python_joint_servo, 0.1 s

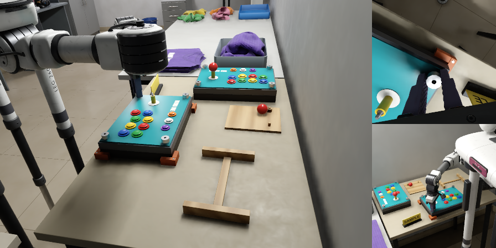R joints 7 92 -94 140 -91 86 -96, 387 276 70, 0 -1 -100, -75 66 -1, 21. Torso joints 607. Base. Camera 881 -501 480, -32 79 -52, 94 34 -7
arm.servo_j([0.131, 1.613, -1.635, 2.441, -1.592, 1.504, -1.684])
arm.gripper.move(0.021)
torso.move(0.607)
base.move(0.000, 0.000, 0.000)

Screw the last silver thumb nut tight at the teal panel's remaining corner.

arm.servo_j([0.127, 1.591, -1.647, 2.444, -1.622, 1.519, -1.197])
arm.gripper.move(0.000)
torso.move(0.613)
